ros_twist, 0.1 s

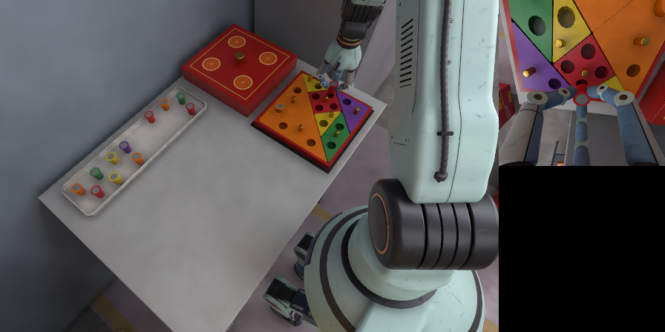R 275 -412 852, 0 0 -100, 93 -36 0, 19, tips 0 -18 145, 15 8 145, -15 8 145. Base. Camera 84 231 1514, 30 -37 -88, -79 -61 -1

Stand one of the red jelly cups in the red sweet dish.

twist: {linear: {x: -0.006, y: -0.007, z: -0.017}, angular: {x: 0.00, y: 0.00, z: 0.00}}
gripper: {position: 0.005}
thumb: {thumb_x: 0.000, thumb_y: 0.000, thumb_z: 0.000}
index: {index_x: 0.000, index_y: 0.000, index_z: 0.000}
middle: {middle_x: 0.000, middle_y: 0.000, middle_z: 0.000}
cmd_vel: {linear: {x: 0.000, y: 0.000}, angular: {z: 0.00}}
